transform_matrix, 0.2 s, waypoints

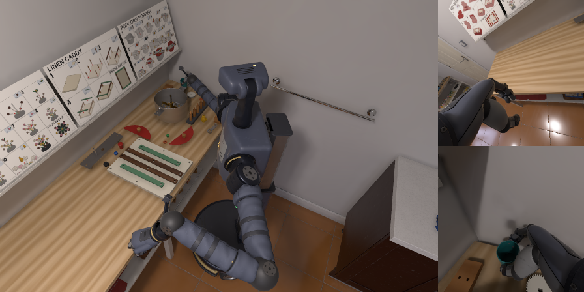R 283 -864 919, 52 -39 -76, -54 -84 7, 46, tips 15 15 125, 24 75 125, 7 75 125, -10 43 56, -22 42 51. L 431 399 1123, 0 0 -100, -100 0 0, 33, tips 14 -23 124, 23 -70 125, 6 -71 125, -10 -40 66, -22 -39 60. Base. Camera 274 784 2090, -12 -65 -75, -99 10 7
right matrix: 0.665 -0.538 0.518 0.283 -0.373 -0.840 -0.394 -0.864 0.647 0.069 -0.759 0.919; gripper: 0.046; thumb: 0.015 0.015 0.125; index: 0.024 0.075 0.125; middle: 0.007 0.075 0.125; ring: -0.010 0.043 0.056; little: -0.022 0.042 0.051
left matrix: 0.000 -1.000 -0.004 0.431 -1.000 0.000 0.003 0.399 -0.003 0.004 -1.000 1.123; gripper: 0.033; thumb: 0.014 -0.023 0.124; index: 0.023 -0.070 0.125; middle: 0.006 -0.071 0.125; ring: -0.010 -0.040 0.066; little: -0.022 -0.039 0.060
base: 0.000 0.000 0.000

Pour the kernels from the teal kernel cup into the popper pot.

right matrix: 0.668 -0.537 0.515 0.283 -0.378 -0.841 -0.388 -0.864 0.641 0.064 -0.765 0.908; gripper: 0.030; thumb: 0.016 0.034 0.122; index: 0.023 0.068 0.124; middle: 0.006 0.065 0.122; ring: -0.010 0.043 0.055
left thumb: 0.014 -0.022 0.124; little: -0.021 -0.039 0.060
